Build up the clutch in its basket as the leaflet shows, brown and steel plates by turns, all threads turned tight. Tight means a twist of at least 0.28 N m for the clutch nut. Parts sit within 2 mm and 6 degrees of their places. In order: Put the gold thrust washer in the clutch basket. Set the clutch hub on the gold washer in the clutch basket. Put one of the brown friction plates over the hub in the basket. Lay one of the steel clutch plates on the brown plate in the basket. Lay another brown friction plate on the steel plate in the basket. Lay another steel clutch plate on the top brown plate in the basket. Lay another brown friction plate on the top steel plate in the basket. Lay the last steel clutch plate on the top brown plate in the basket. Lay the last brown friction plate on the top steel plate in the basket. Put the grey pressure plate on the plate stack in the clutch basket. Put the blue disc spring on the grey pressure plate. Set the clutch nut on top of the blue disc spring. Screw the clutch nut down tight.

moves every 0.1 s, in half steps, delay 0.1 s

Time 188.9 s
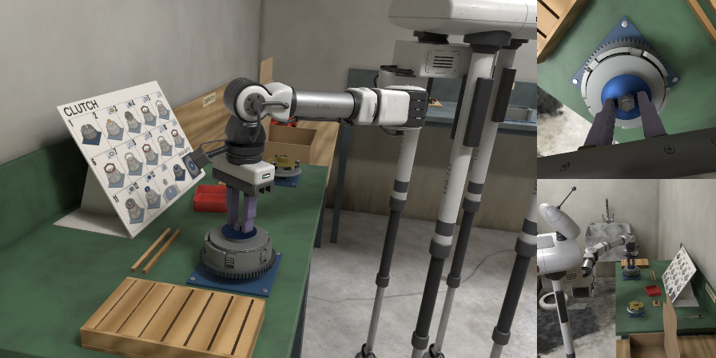C521 R491593433499600500422499562029e573541475

R500498500502384498500e500502500
R500498500502384498500
R502500500502384498500
R500502500500384498500
R500500500500384498500
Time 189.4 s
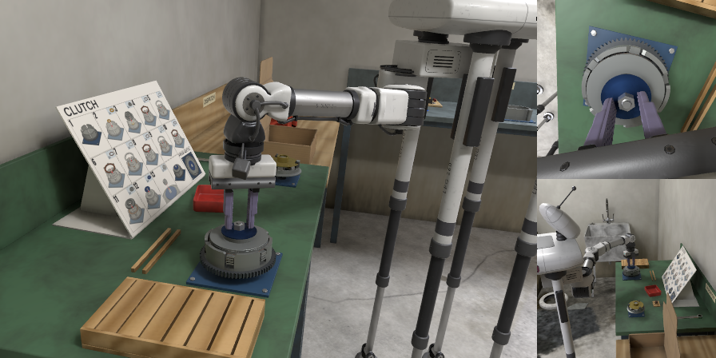C521 R491593433500600501405500467029e572541475

R500500500502384500500
R500500500502386500500
R500500500502420500500
R498500500500464500500
R500500500500492500500
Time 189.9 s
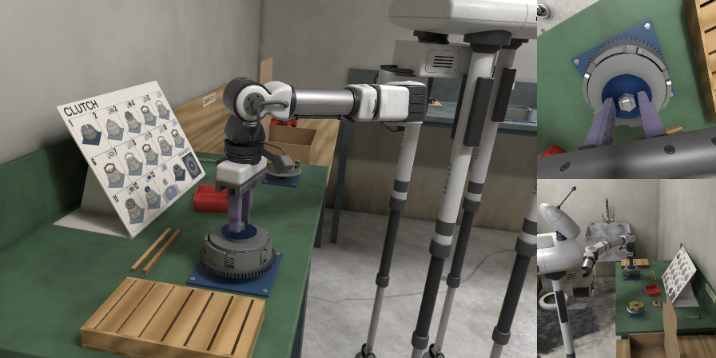C521 R491593433499600500460500408029e573539476

R500500500500500498471
hold
hold
hold
hold
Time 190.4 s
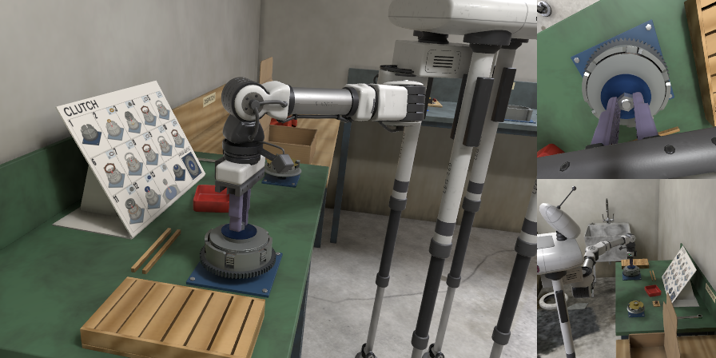C521 R491593433500600500463500407018e572539476

hold
R502500502500542502500
R502500502500586502500
R502500502498610502500
R502500500498612500500
R502500500498612500500
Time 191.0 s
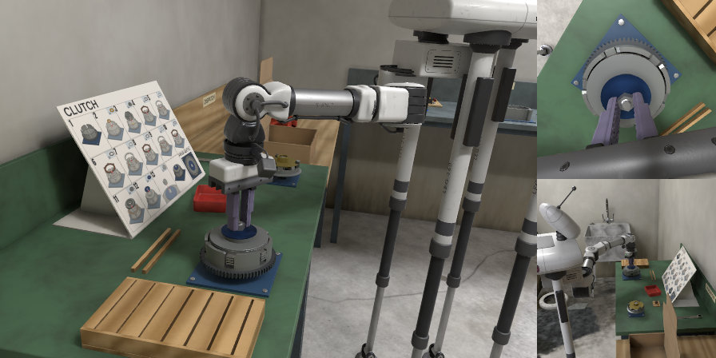C521 R491593433499600500420500440018e572540476

R502500500498612500500
R500500500498612502500
R500500500498612502500
R500500500498610502500
R500500500498610502500
